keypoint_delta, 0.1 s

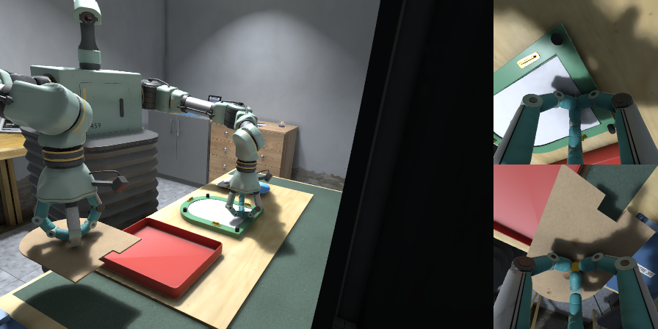R -301 320 476, 0 100 1, -42 1 -91, 12, tips 0 -15 132, 12 7 132, -12 7 132. L 19 412 797, 0 100 0, 90 0 -43, 0, tips 0 9 132, 6 -4 132, -5 -4 132. Base. Camera 443, 2 30 96, 100 -8 0

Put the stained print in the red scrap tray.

R500500500495499489505499511t500509493i489493491m511494493 L500484499503500498495500502t500487490i484510485m516511485 B500500500
